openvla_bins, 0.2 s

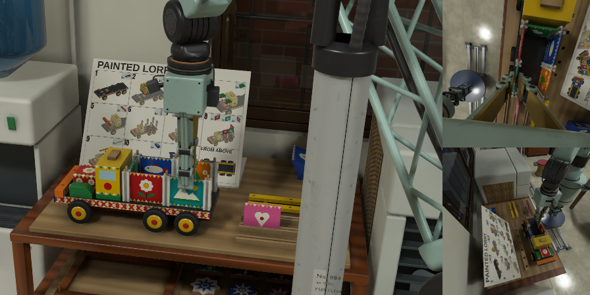R -74 63 1391, -4 92 40, 15 -39 91, 12. Camera 756, 4 -92 -40

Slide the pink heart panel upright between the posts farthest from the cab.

129 118 124 128 128 128 17
